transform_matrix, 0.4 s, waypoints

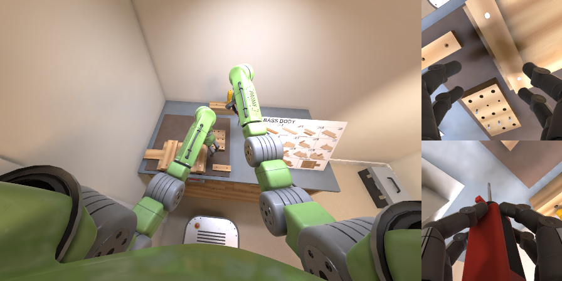R 680 -105 230, 20 -17 -96, 74 68 4, 11, tips 19 -11 144, 18 16 145, -18 26 146, -18 -22 145. L 491 68 119, -1 0 -100, 48 88 0, 73, tips 18 45 146, 18 -45 147, -18 -45 146, -18 44 147. Base. Camera 106 7 793, 55 5 -84, 10 -100 0
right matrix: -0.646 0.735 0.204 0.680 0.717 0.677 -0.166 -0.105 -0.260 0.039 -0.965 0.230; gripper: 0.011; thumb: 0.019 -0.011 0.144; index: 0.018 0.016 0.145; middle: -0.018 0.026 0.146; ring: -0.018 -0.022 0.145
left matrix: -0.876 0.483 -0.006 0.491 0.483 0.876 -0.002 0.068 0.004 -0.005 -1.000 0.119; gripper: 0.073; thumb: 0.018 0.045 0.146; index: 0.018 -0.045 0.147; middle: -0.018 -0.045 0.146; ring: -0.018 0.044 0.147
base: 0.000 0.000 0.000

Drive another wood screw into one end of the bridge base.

right matrix: -0.646 0.735 0.205 0.680 0.717 0.677 -0.166 -0.105 -0.261 0.040 -0.965 0.231; gripper: 0.000; thumb: 0.016 0.013 0.129; index: 0.024 -0.024 0.119; middle: -0.012 -0.018 0.122; ring: -0.012 0.022 0.118
left matrix: -0.876 0.483 -0.006 0.491 0.483 0.876 -0.002 0.067 0.005 -0.005 -1.000 0.119; index: 0.018 -0.044 0.147; ring: -0.018 0.045 0.147
base: -0.003 0.001 0.016
